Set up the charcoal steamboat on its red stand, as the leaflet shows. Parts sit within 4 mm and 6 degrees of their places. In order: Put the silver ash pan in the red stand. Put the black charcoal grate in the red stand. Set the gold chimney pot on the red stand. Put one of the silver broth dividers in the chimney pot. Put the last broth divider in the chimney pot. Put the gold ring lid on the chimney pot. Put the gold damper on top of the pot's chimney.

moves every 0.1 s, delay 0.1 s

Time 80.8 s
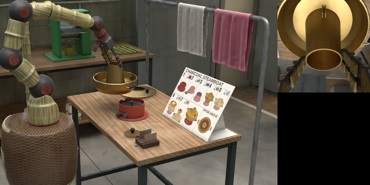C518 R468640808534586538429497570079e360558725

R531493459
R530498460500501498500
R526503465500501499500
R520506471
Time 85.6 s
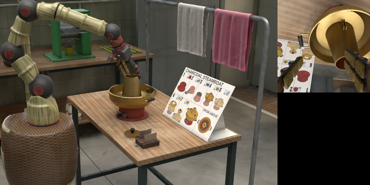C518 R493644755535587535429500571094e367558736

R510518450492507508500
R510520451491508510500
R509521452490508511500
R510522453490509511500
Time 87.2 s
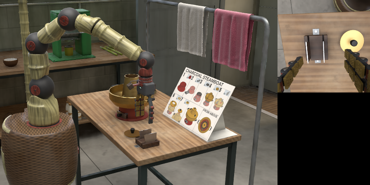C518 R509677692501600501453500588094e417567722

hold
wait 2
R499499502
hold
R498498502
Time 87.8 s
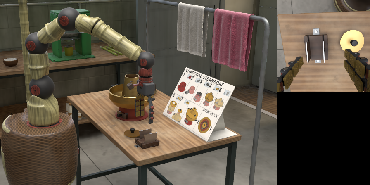C518 R509677692501600500453500588094e417567722

hold
hold
Re501509499
hold
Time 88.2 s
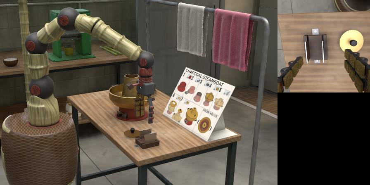C518 R509677693501600500453500588094e417567722

hold
R499498501500500500460
R499498501500500500460
R499498500500500500460
hold
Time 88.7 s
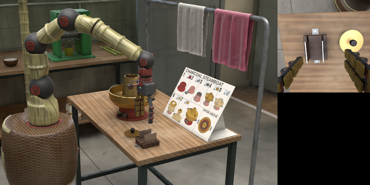C518 R509677693501600501453500588094e417568722

R499498501500500500460
R499498501500500500460
R499498501500500500460
R499499500500500499460
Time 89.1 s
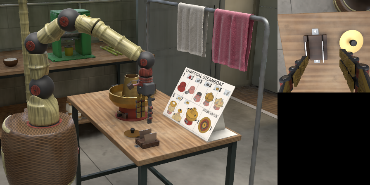C518 R509677693500600501453500588068e417568722

R499499500500500499465
R498498501
hold
hold
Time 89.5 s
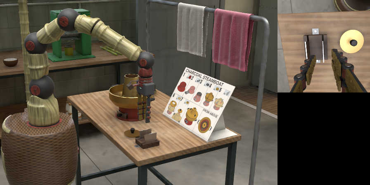C518 R509677693501600501453500588032e417568722

hold
hold
R499501500
R499505500
R499508501
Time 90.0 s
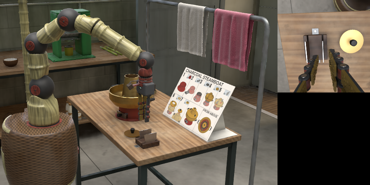C518 R509678693501600501453500588024e417568722

R500509501
R500509501499501500500
R500508500
R499508501
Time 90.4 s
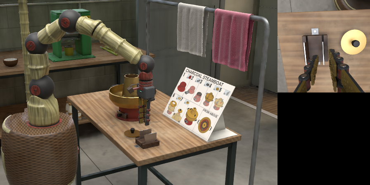C518 R509682693501600500453500588024e419569722

R499509501
R499509501
R499509500
R499509500
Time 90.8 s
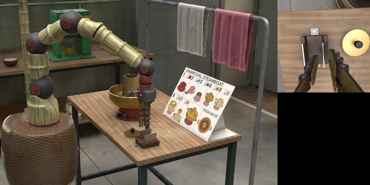C518 R510687693501600500454500589024e420570721

R499510501
R500511501
R499511501
R499508500
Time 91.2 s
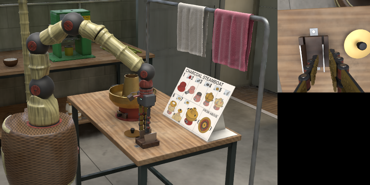C518 R510692693501600500454500589024e422572720

R499503500
hold
hold
R498498501500500500476
hold
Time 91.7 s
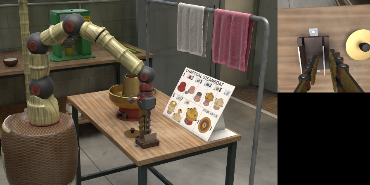C518 R510695693501600500454500589024e423573720

hold
hold
hold
hold
hold
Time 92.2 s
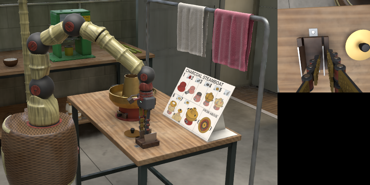C518 R510695693501600500454500589012e423573720

hold
hold
hold
R499497501
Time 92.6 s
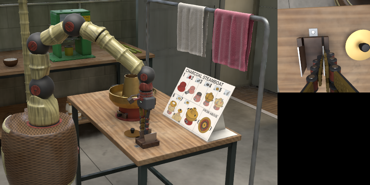C518 R510695693501600500454500589002e423573720

R499489501
R499479501499501500500
R497472505499509500500
R494470512500519500500
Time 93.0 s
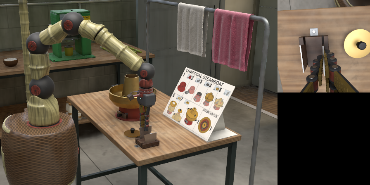C518 R510689693501600499456501590002e422572721

R491471518500526500500
R488473523501530500500
R487475525501531500500
R487476526500532500500
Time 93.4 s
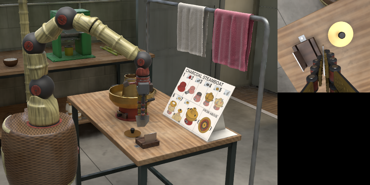C518 R506678701502600500495500600002e414566725

R487479527500532501500
R487481528501532501500
R486482528501532500500
R486482529501533500500
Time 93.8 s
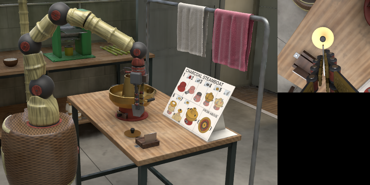C518 R500669713501600500542500591002e405562730

R486482529501533500500
R486484529501532501500
R485485530501532501500
R485486531500532500500
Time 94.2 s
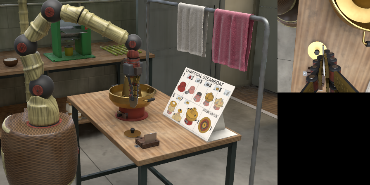C518 R494663726501600500580499560002e396558734

R485487531500532500500
R485488531501532500500
R485489530501533500500
R486491530501533500500
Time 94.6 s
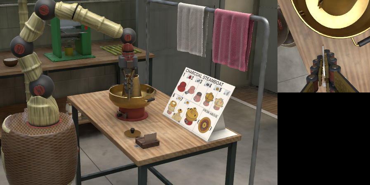C518 R487658740502600500599498515002e388557736

R485493531501532500500
R485495532501532500500
R485497532501532500500
R485501531501532500500
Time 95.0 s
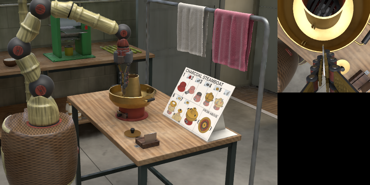C518 R481655754502600500594498467002e382556737

R487506528501530500500
R490511524501527500500
R493512516501521500500
R496510509501514500500
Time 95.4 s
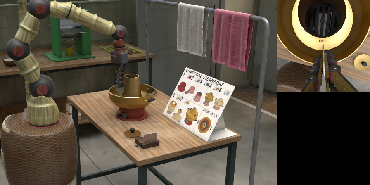C518 R475659766502600500572498430002e380556737

R498505503501507500500
hold
hold
R499498498500500500500
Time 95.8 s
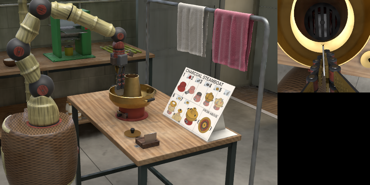C518 R475662768502600500565499424002e381556737

R499499499
R498501499
R497504499501500500500
R497506499
R498507499
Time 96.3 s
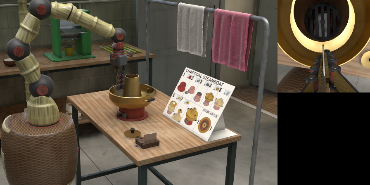C518 R474663768502600501565500424002e381556737

R500507499
R500507499
R500507499
R500507499500501500500
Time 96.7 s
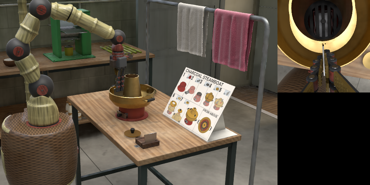C518 R474665768502600501565500424002e381557737

hold
R500497500501500499500
hold
hold
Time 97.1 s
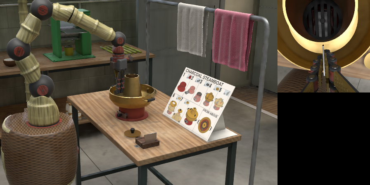C518 R474668768501600501564500424002e382557738

R501500500
R501503500
R501503501
R501502501
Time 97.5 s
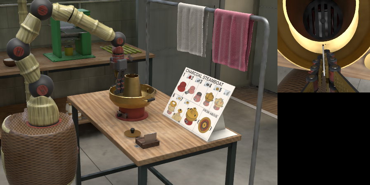C518 R474668768501600501565500424002e382557738

R501503500
R502504499
R501505500
R501507500
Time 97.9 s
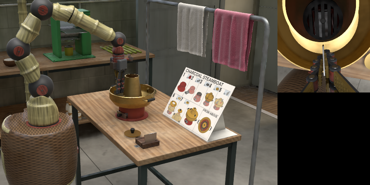C518 R474668768501600501564500424002e383557738

R501511500
R501515500
R501519500
R500522500
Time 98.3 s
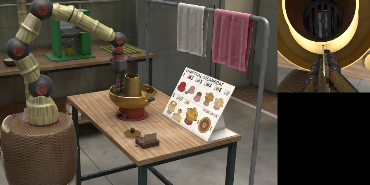C518 R474668768502600502565500424003e383557738

R499521499
R498520499
R498515499
hold
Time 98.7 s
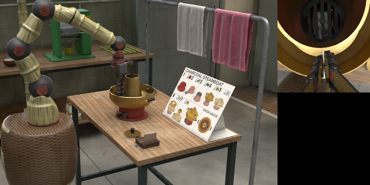C518 R475675768502600501565500424002e385558739

R498497499500500499500
hold
hold
R499498498500500500518
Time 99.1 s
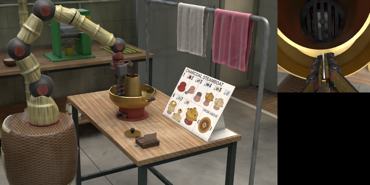C518 R475676768503600502564499424002e385558739

hold
hold
hold
hold
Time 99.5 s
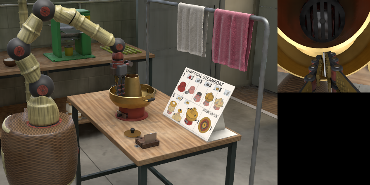C518 R474676768503600502564499424012e384558739

hold
hold
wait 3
R499496499
R499487499
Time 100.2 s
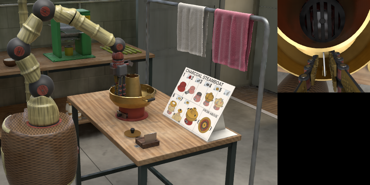C518 R474676768503600501564499424024e384558739

R500477498500498500500
R504471490500490500500
R509472481500481501500
R513479473500474501500
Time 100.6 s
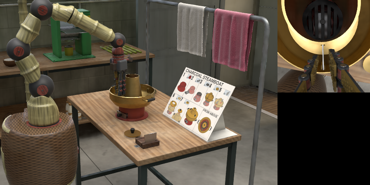C518 R475667767503600502569499428024e382557738

R515489467500470500500
R515495465500468500500
R514498465500468500500
R515500465499468500500
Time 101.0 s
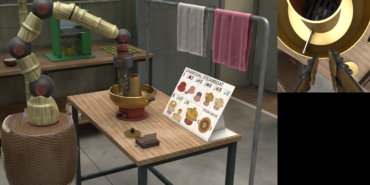C518 R482662753502600503593499464024e384556737

R515502464499468499500
R515503464499467499500
R514504464499467499500
R515505465499468499500
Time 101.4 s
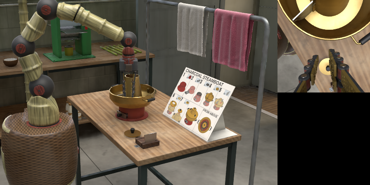C518 R489663738501600502599499512024e391556736

R514506465499468499500
R514507465499468499500
R514507465499468499500
R514508466499467499500
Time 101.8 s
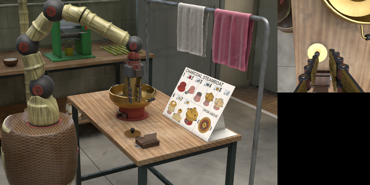C518 R496666723501600502582498557024e399558733

R514509467499467499500
R514509467499468499500
R514510467500468499500
R513512468500468499500
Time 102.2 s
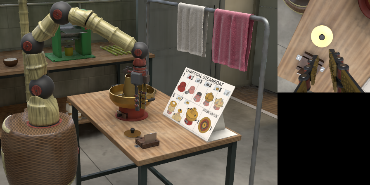C518 R503670708501600501545498589024e408561728

R513513468499468499500
R513514468499468499500
R513515470499468499500
R511516473499470499500
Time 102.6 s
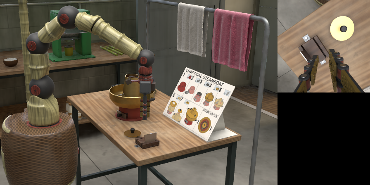C518 R510676693500600502498498600024e418565722

R509516477499473498500
R507514484499479498500
R504510491499486499500
R501504496500493500500
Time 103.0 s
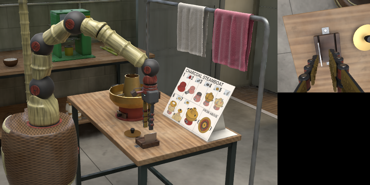C518 R515684683501600501459499591024e426570716

R499500499
hold
R499498502499500499500
R499498501
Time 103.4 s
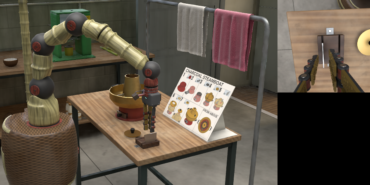C518 R515686682501600501453499588024e427571715

hold
hold
Re502507499
hold
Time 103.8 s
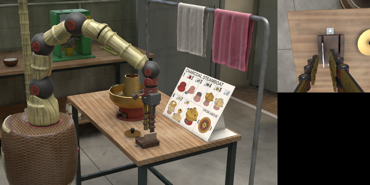C518 R515686682501600501453500588024e426571715

hold
R500508501
R501518501499500500500
R501521501
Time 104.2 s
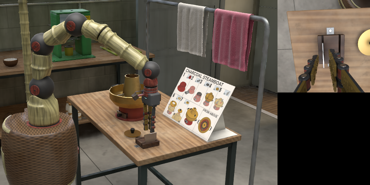C518 R515687682502600501453500588024e427572715

R500515500
R498507500
hold
R499497501
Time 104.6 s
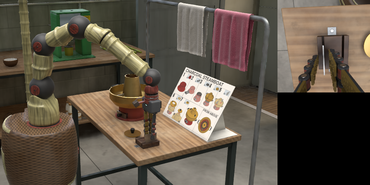C518 R516695682501600500453500588024e430575715

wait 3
R499498501500500500476
hold
hold
R499498500
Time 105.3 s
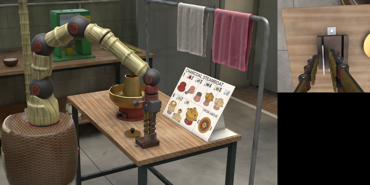C518 R516695682501600500453500588024e430575715

hold
hold
hold
hold
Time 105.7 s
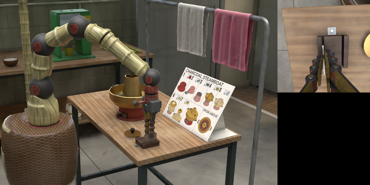C518 R516695682501600500453500588003e430575715

hold
hold
R499493501
R499483501
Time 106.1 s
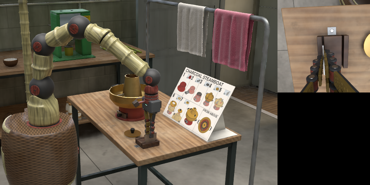C518 R516695682501600500453500588002e430575715

R499472505
R499465514500499500500
R499462525500498500500
R500461535500497500500
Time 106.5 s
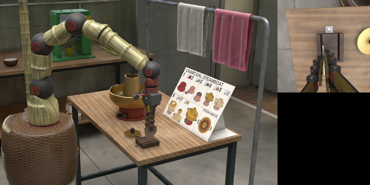C518 R516685684501600500453501588002e426571717

R499464541500497501500
R500467545500497501500
R500471548501497500500
R499475549501497500500
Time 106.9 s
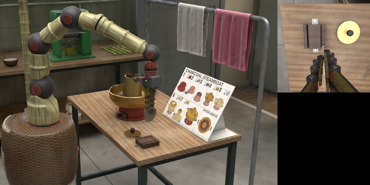C518 R516669701501600499449502586002e419564725

R498477550501497500500
R498479552500497500500
R498481553500497500500
R498483553501497500500
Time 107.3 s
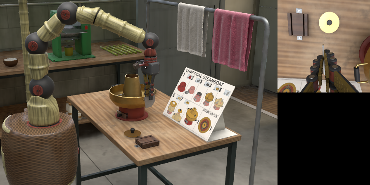C518 R515659723502600499445502584002e414561732

R498485553501497501500
R498487553501497501500
R498490554501497500500
R497492554501497500500
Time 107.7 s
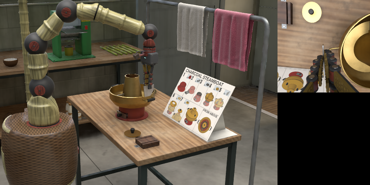C518 R514653747501600499441502581002e412559739

R497495554501497500500
R497498554501497500500
R496502553501497500500
R496506552501497500500
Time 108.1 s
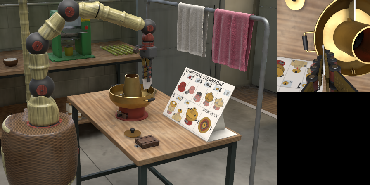C518 R513652774501600499437502578002e414560748

R495512547
R495516539
R495517528
R496514516
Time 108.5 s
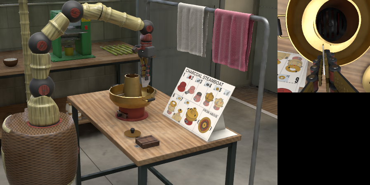C518 R511657792501600499436501577002e417562753

R497510507
hold
hold
R500498499
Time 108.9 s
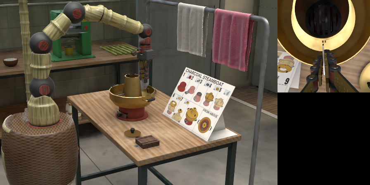C518 R510662797501600500436501577002e418563755

Re502507501
hold
hold
hold
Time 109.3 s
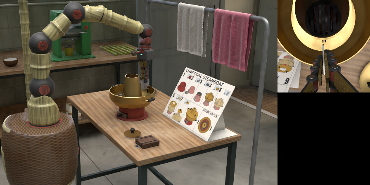C518 R510662797501600500436501577002e418564755

hold
hold
R499498497
hold
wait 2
